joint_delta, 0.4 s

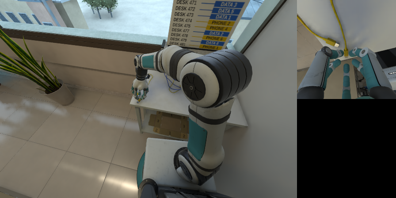R joints -32 17 104 12 66 -163, 439 298 50, -20 9 -97, -97 -17 19, 32, tips 0 -25 146, 23 -8 146, 14 19 146, -14 19 146, -23 -8 146. Torso joints 479. Base. Camera 14 195 616, 58 5 -81, 9 -100 0

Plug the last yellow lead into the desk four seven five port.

R498516529506448517502t500500501i500500500m501501500r499501500l500500500
